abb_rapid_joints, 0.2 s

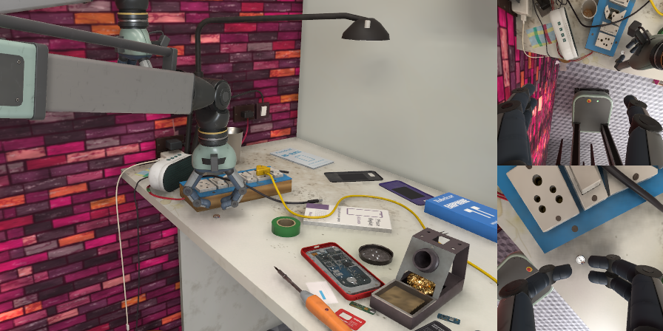R joints -16 78 271 0 -76 53, 713 15 23, 4 1 -100, 79 -61 3, 20, tips 0 -19 129, 12 18 130, -12 18 130. L joints 0 98 170 0 -98 90, 635 174 239, 0 0 -100, 0 -100 0, 126, tips 0 75 145, 12 -74 147, -12 -74 147. Torso joints 646. Camera 148 -692 440, 64 69 -34, 73 -68 1
T_ROB_R: MoveAbsJ [-15.5,78.4,271.3,0.0,-76.0,53.1], vmax, fine, tool0;
T_ROB_R: g_MoveTo 20.3;
T_ROB_R: Set_thumb [0.0,-19.3,129.1];
T_ROB_R: Set_index [11.5,18.2,130.4];
T_ROB_R: Set_middle [-11.5,18.0,130.2];
T_ROB_L: MoveAbsJ [0.3,97.6,170.0,0.0,-97.6,89.7], vmax, fine, tool0;
T_ROB_L: g_MoveTo 126.1;
T_ROB_L: Set_thumb [0.0,75.2,145.4];
T_ROB_L: Set_index [11.5,-74.1,146.5];
T_ROB_L: Set_middle [-11.5,-74.1,146.5];
Set_torso [646.4];

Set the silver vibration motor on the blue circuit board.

T_ROB_R: MoveAbsJ [-15.7,77.6,274.1,-0.1,-74.8,53.3], vmax, fine, tool0;
T_ROB_R: g_MoveTo 20.7;
T_ROB_R: Set_thumb [0.0,-19.5,129.0];
T_ROB_R: Set_index [11.5,18.8,130.6];
T_ROB_R: Set_middle [-11.5,18.3,130.3];
